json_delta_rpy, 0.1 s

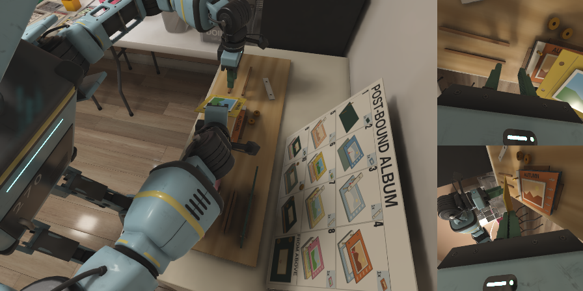R 484 237 970, -12 89 -44, 2 -44 -90, 1. L 479 453 907, -2 1 -100, -5 -100 0, 36. Camera 589 -180 1436, -15 56 -81, 98 21 -4

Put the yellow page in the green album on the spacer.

{"right": {"position": {"x": -0.1, "y": 0.5, "z": -0.9}, "rotation": {"roll": -0.1, "pitch": 0.3, "yaw": 0.1}, "grip": 0.00}, "left": {"position": {"x": -0.1, "y": 0.0, "z": 0.0}}}
